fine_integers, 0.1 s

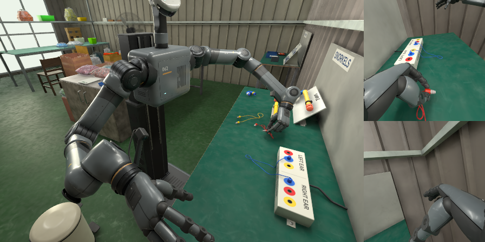R 557 -455 243, 69 50 -52, 70 -64 32, 96, tips 17 -13 122, 29 106 123, 6 107 125, -18 107 121. L 552 277 50, -40 -20 -89, -55 83 6, 0, tips 16 -35 123, 25 -59 125, 6 -44 69, -13 -41 61. Base. Camera 651 -610 559, -53 67 -51, 79 62 0
55667,-45527,24274,-23088,-12798,-14712,9600,1684,-1272,12193,2906,10597,12349,560,10700,12461,-1797,10680,12108,55202,27707,4959,7872,-25648,1012,0,1609,-3486,12330,2455,-5882,12499,560,-4372,6948,-1326,-4075,6132,0,0,0

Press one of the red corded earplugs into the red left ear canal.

55680,-45525,24258,-23094,-12795,-14707,9600,1682,-1267,12195,2905,10593,12351,560,10697,12462,-1797,10676,12109,55491,25706,6576,7311,-27142,1645,0,1761,-3935,12224,2450,-5419,12374,560,-4370,6755,-1324,-4174,6027,3,0,-7
